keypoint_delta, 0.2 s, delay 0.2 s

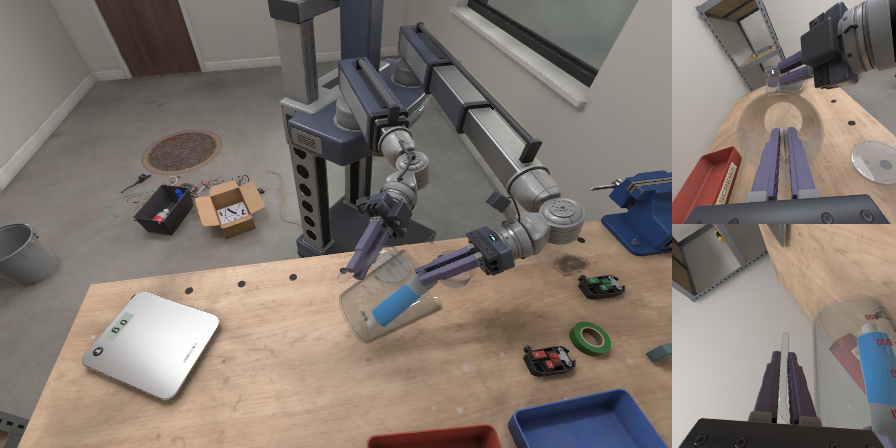R 21 438 302, -50 16 -85, 59 78 -20, 9. L 139 479 314, -92 33 -21, -10 32 94, 10. Camera 1519, -2 74 68, 100 3 0

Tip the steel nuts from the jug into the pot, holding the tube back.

R589490539498482502477474507 L563507542507512493506523510
